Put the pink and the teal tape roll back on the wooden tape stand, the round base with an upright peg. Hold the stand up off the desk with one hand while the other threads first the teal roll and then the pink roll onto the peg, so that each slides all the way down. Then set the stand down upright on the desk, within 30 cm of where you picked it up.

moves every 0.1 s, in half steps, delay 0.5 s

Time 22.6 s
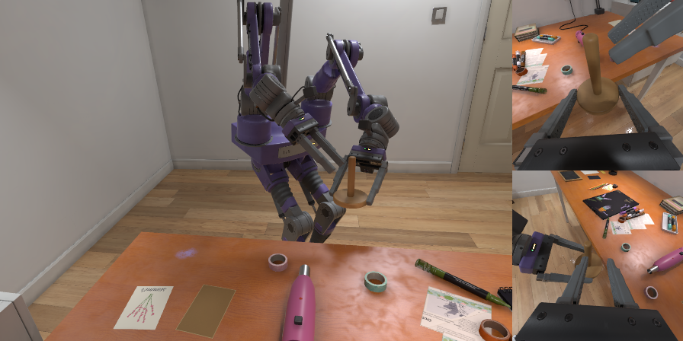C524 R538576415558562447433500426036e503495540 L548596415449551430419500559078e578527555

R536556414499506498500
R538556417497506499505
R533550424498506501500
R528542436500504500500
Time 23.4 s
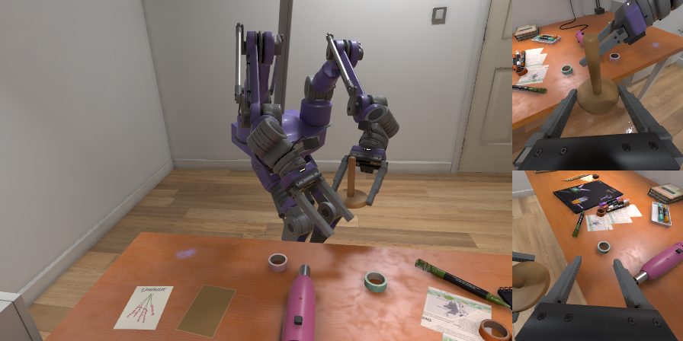C524 R538597384555561443428500431062e503517514 L548596415449551430419500559078e578527555

hold
hold
hold
hold
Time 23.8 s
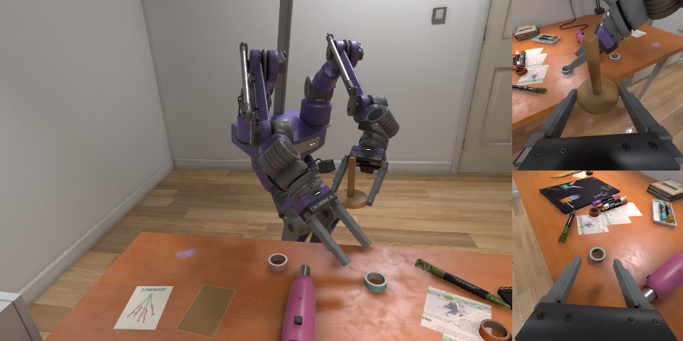C524 R542604373554560441426501433062e505528507 L548596415449551430419500559078e578527555

hold
R503504496
R507510492
R514518484498500501500
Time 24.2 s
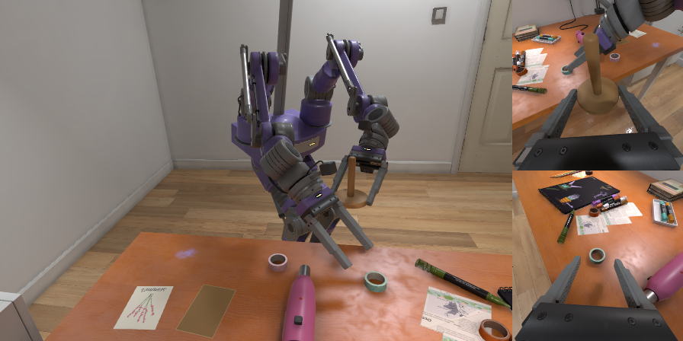C524 R543604373554560441426501433065e505529506 L548596415449551430419500559078e578527555

R520524478499500503495
R522528477
R520526478500500500492
R518522482
R513516486
R507510492
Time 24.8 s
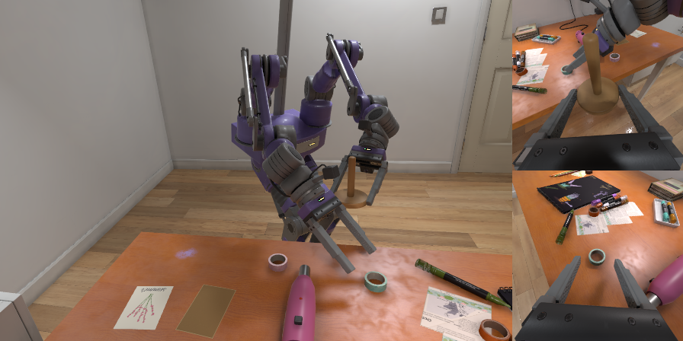C524 R544606371554560441426500433065e505532505 L548596415449551430419500559078e578527555

R503504496
hold
R500500500500500500497
R500500500500500500477
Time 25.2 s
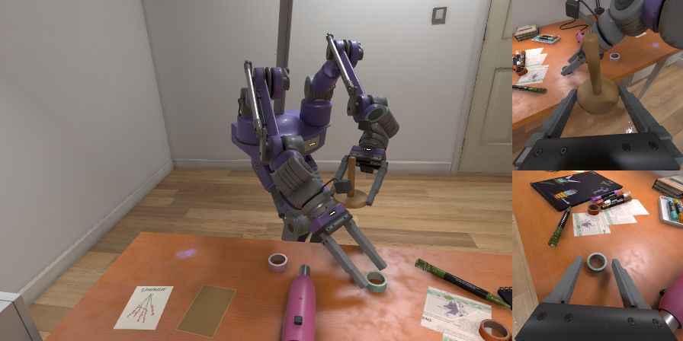C524 R549612366553561441426500433055e507542501 L548596415449551430419500559078e578527555

hold
hold
hold
R500500500500500500491
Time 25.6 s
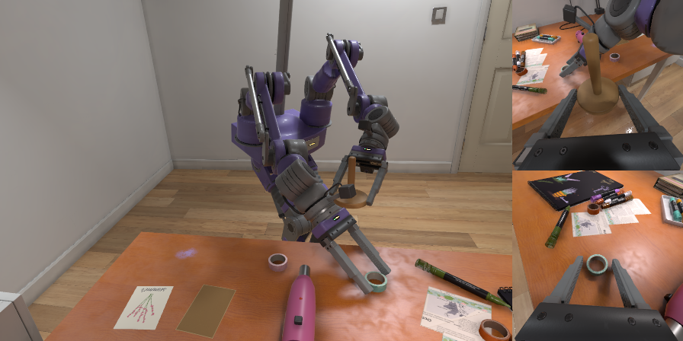C524 R550613365553561441426500433055e507543500 L548596415449551430419500559078e578527555

hold
hold
R500500500500500500504
hold
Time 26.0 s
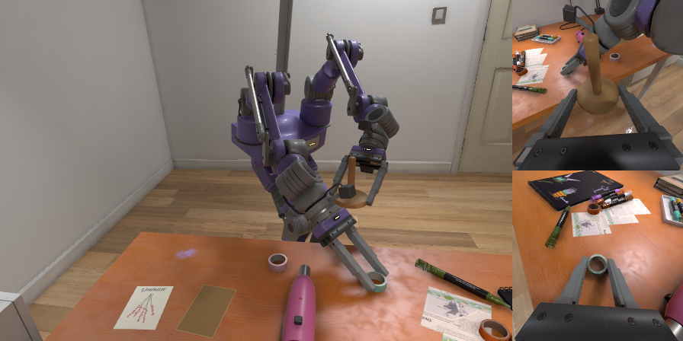C524 R550613365553561441426500433037e507543500 L548596415449551430419500559078e578527555

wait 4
R500492500
R499480503
R499462512
R499446521
R501432536500498500500
R501424549500496500500
R502420560500494500500
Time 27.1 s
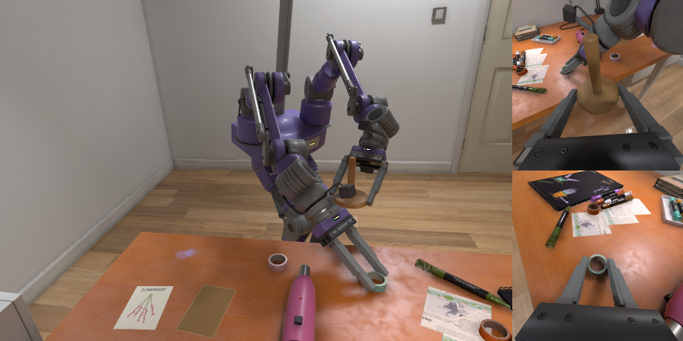C524 R550612365553561441426500433036e507543501 L548596415449551430419500559078e578527555

R501420567500494500500
R501422567499494498500
R501424567499494498500
R502424569500494500500
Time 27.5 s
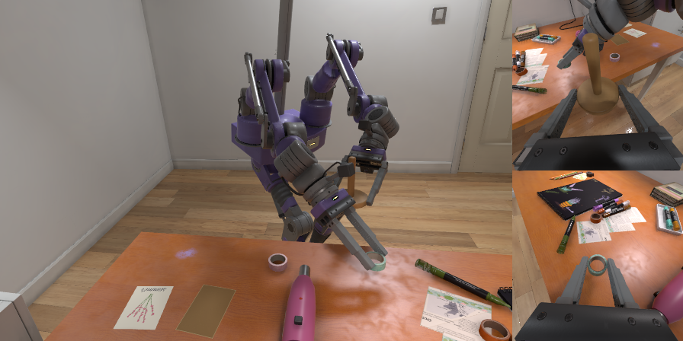C524 R550599371554561441426500432036e507527508 L548596415449551430419500559078e578527555

R502424569500494500500
R501432572
R501446576502496499500
R503464575502494499500
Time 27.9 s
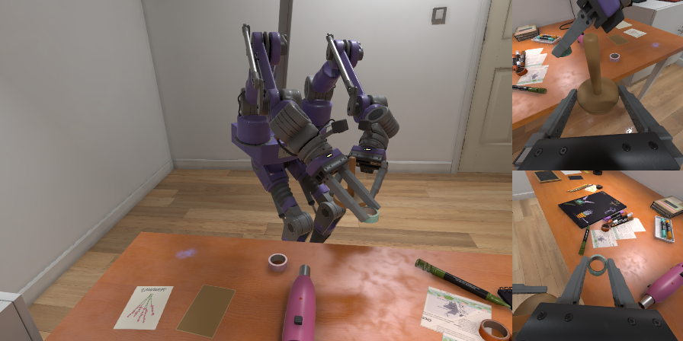C524 R550582385556560443429499429036e507510521 L548596415449551430419500559078e578527555

R501480567500494500500
R501492549
R501500533
R501502515
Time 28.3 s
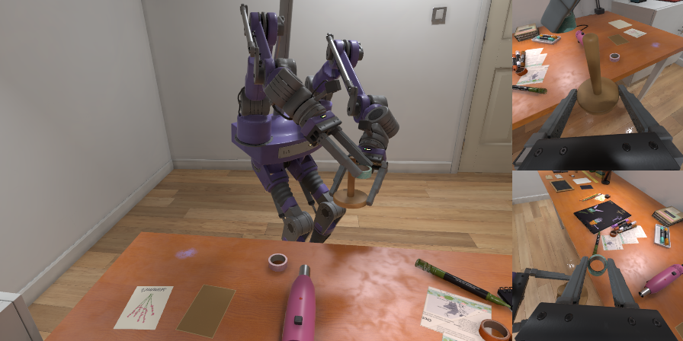C524 R550567401558560445431499427036e506497536 L548596415449551430419500559078e578527555

hold
R500500500
hold
hold
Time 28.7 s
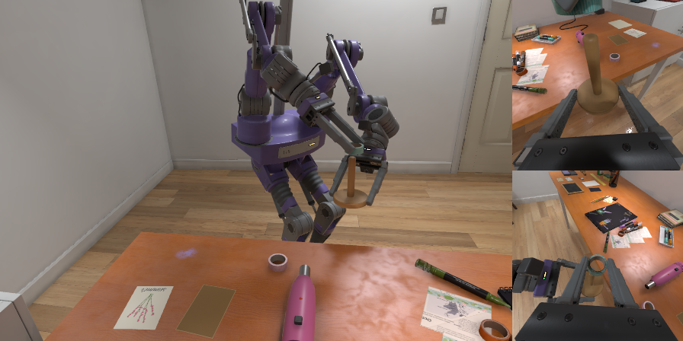C524 R551563413559560447434499425036e505492545 L548596415449551430419500559078e578527555

R500504500
R500512500
R500522500500498500500
R500532500
R500548500
R500562500
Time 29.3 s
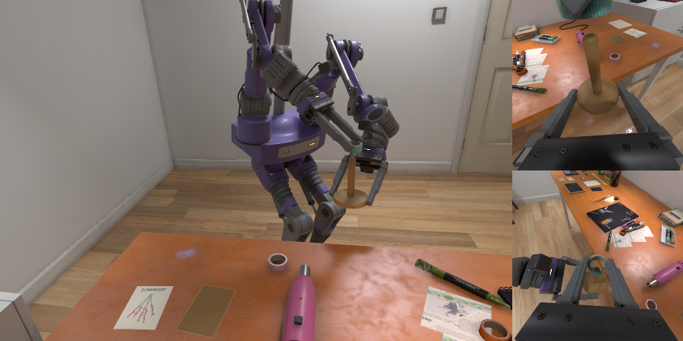C524 R551563415560560447434500425036e505492546 L548596415449551430419500559078e578527555

R500572500503500501500
R500576500
R500568500
R498552501
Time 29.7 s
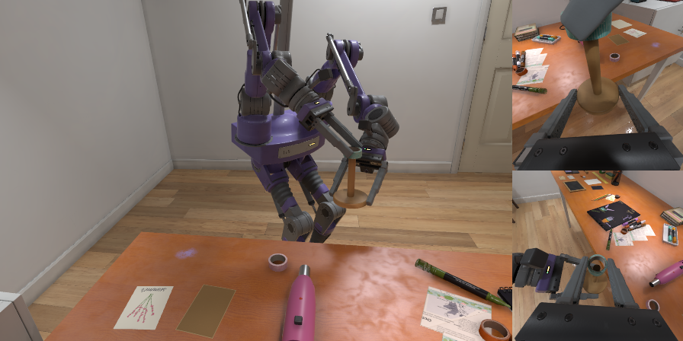C524 R551567415560560447434500425036e506493544 L548596415449551430419500559078e578527555

R498532501
R500516500
R500506500
hold
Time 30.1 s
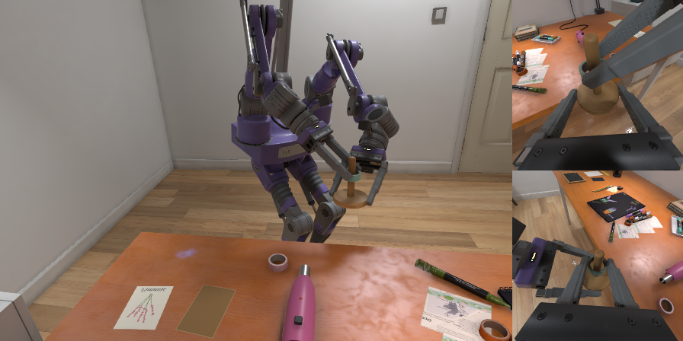C524 R551584415560561448434500424036e507497536 L548596415449551430419500559078e578527555

hold
R500500500498500501513
hold
R500500500500500500500
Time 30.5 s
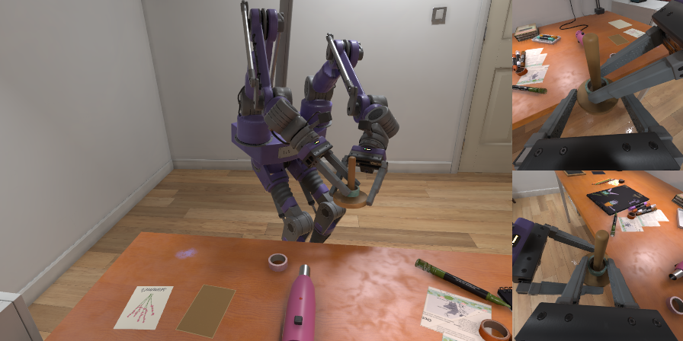C524 R551590415560561448434500425036e507499534 L548596415449551430419500559078e578527555

hold
hold
hold
R494492505
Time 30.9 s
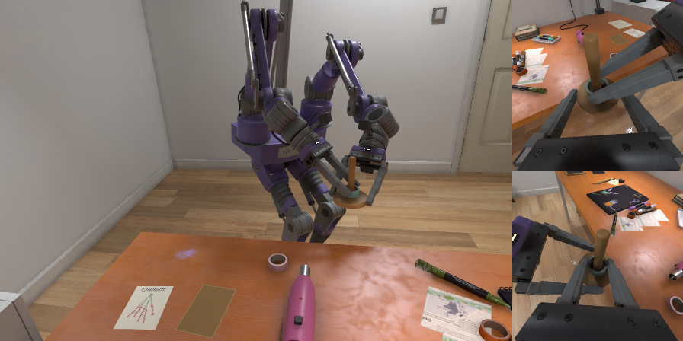C524 R551591415560561448434499424036e507499534 L548596415449551430419500559078e578527555

R488484511
R476476515
R462472513500504500500
R446478501500508500500
R431488484500512500500
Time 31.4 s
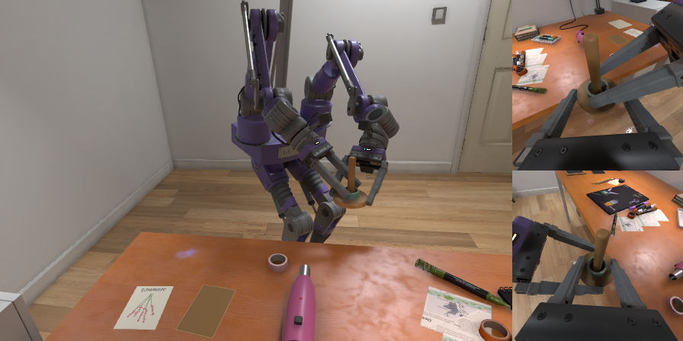C524 R551591415560561448434500425049e507499534 L548596415449551430419500559078e578527555

R421504465502518499500
R414520448502522499503
R413532441501524502500
R414540443501524502509
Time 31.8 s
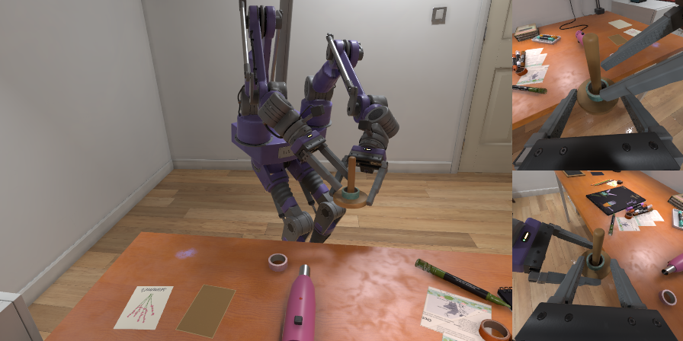C524 R544585418559561447433500426049e505495539 L548596415449551430419500559078e578527555

R416548447501524502500
R419552448501524502504
R428550452501522502500
R439542462500520500500
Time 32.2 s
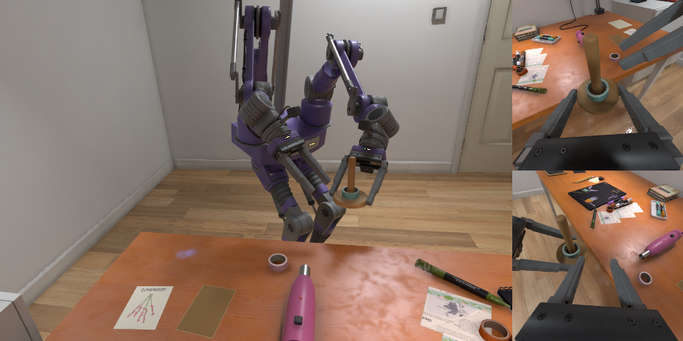C524 R529586411552561441425501434049e502497536 L548596415449551430419500559078e578527555

R457530473500514500500
R473520483501508502500
hold
R496502497
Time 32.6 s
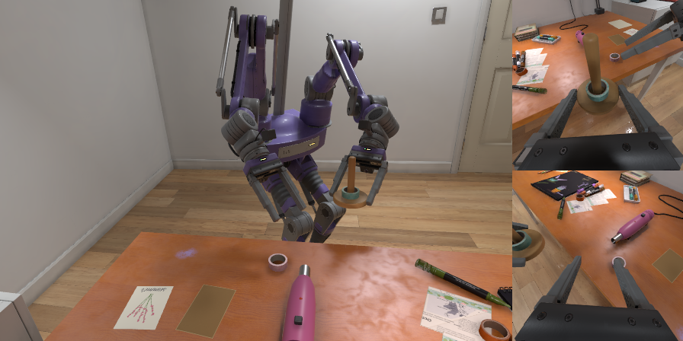C524 R510596399541562433414500448062e498504526 L548596415449551430419500559078e578527555

hold
hold
R503504496
R506510490
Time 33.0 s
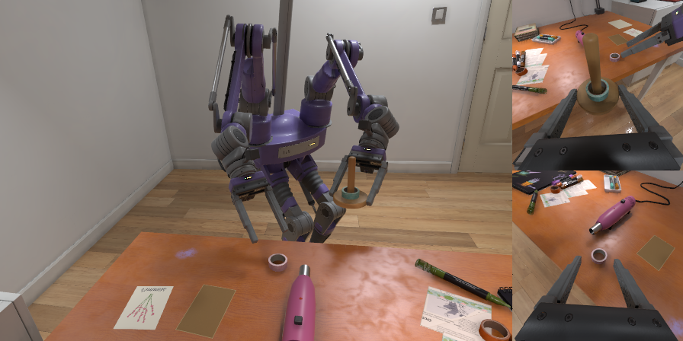C524 R500604392533563429409500458062e495509520 L548596415449551430419500559078e578527555

R510518481500502500500
R514524475500502500497
R514528470
R512528471
R511524478500500500496
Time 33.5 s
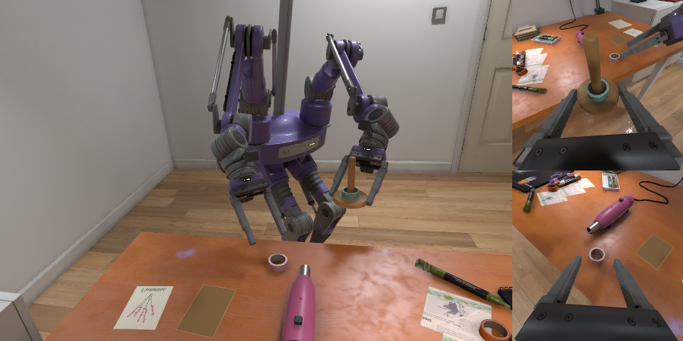C524 R500604392533563429409500458062e495510519 L548596415449551430419500559078e578527555

R508516485500500500494
R504510491
R502504495
R501502497
